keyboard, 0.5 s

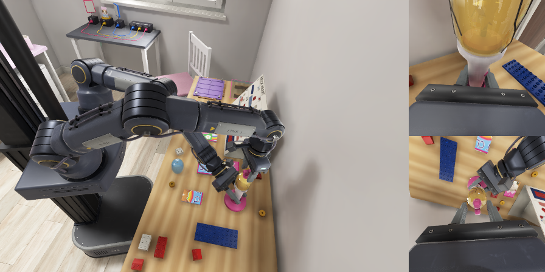R 200 570 383, 0 100 0, -20 0 98, 46. L 211 741 373, 65 41 -64, -70 0 -72, 33. Base. Camera 794, 6 72 69, 100 -8 0

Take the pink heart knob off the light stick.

R> d1 x46 L> x33
